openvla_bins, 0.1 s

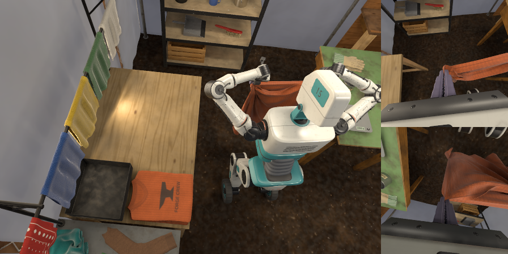R 765 -295 1618, -8 4 100, -100 4 -8, 3. L 383 -282 1588, 1 4 100, 100 5 -1, 3. Base. Camera 2304, 6 -45 -89

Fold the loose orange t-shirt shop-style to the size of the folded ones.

128 128 128 128 128 128 5 128 128 128 128 128 128 0 132 128 128
